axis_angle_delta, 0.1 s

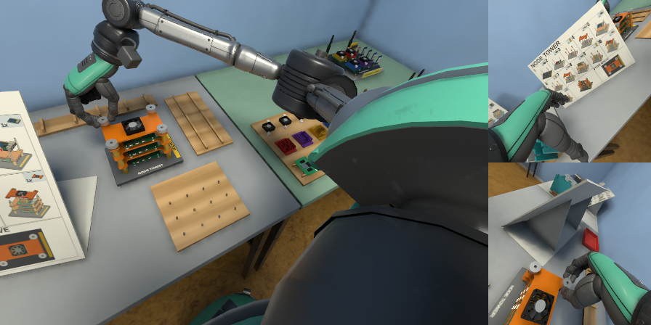R 581 -145 119, 1 0 -100, 34 94 1, 14, tips 15 33 123, 24 62 125, 6 61 125, -10 41 61, -21 40 55. L 383 372 213, 0 0 -100, -88 48 0, 96, tips 15 12 123, 21 -106 124, 4 -106 125, -13 -107 122, -28 -104 102. Base. Head -46 46. Camera 112 -57 482, 38 -50 -78, -71 -70 10

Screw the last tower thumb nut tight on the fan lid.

right position: 0.0 0.1 0.0; rotation: 0.01 -0.01 -1.00 26.0; gripper: 0.1; thumb: 0.1 0.7 -0.2; index: -0.1 -0.5 -0.1; middle: 0.0 -0.4 -0.2; ring: 0.0 0.0 -0.2; little: 0.0 -0.1 -0.1
left position: 0.0 0.0 0.0
base: 0.0 0.0 0.0
